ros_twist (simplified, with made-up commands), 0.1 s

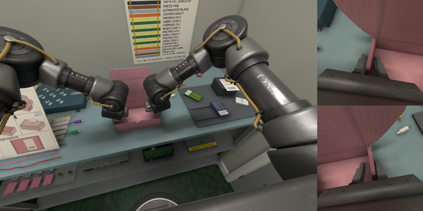R 581 -73 35, 61 0 -79, 2 -100 2, 30. L 573 136 33, 59 18 -79, 2 -98 -21, 28. Base. Head -10 47. Camera 129 -14 538, 67 -12 -73, -17 -98 0

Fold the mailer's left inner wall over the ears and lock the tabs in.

right_twist: {linear: {x: 0.001, y: 0.001, z: 0.004}, angular: {x: 0.00, y: 0.00, z: 0.00}}
right_gripper: {position: 0.030}
left_twist: {linear: {x: 0.002, y: 0.002, z: 0.003}, angular: {x: 0.00, y: 0.00, z: 0.00}}
left_gripper: {position: 0.028}
cmd_vel: {linear: {x: 0.000, y: 0.000}, angular: {z: 0.00}}
head: {pan: 0.00, tilt: 0.00}
